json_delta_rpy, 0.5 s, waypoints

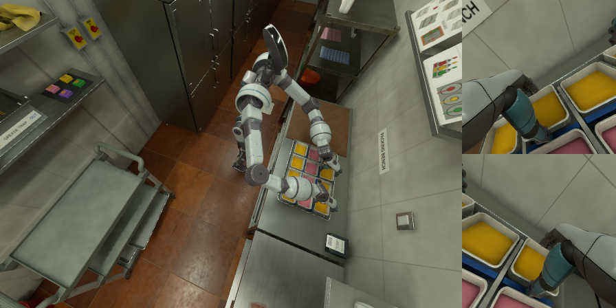R 743 -541 62, 5 -5 -100, 100 -3 5, 97, tips 21 0 154, 30 117 155, 5 118 155. L 748 -260 64, 11 -1 -99, -99 2 -11, 98, tips 21 0 153, 30 -118 155, 6 -119 155. Base. Camera 156 -1013 1288, -15 44 -89, 93 37 3

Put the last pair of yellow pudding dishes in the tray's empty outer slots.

{"right": {"position": {"x": -1.7, "y": 0.4, "z": -7.0}, "rotation": {"roll": 0.0, "pitch": 2.7, "yaw": 0.0}, "grip": 0.69, "thumb": {"thumb_x": 1.0, "thumb_y": 32.3, "thumb_z": -0.1}, "index": {"index_x": -0.5, "index_y": -23.1, "index_z": 1.0}, "middle": {"middle_x": 0.2, "middle_y": -11.8, "middle_z": -0.3}}, "left": {"position": {"x": -1.6, "y": -0.2, "z": -8.3}, "rotation": {"roll": 0.1, "pitch": 3.0, "yaw": 0.1}, "grip": 0.70, "thumb": {"thumb_x": 1.1, "thumb_y": -35.6, "thumb_z": -1.3}, "index": {"index_x": -0.5, "index_y": 23.6, "index_z": 1.0}, "middle": {"middle_x": 0.3, "middle_y": 12.6, "middle_z": -0.2}}, "base": {"forward": -0.1, "left": 0.1, "turn_left": 0.0}}
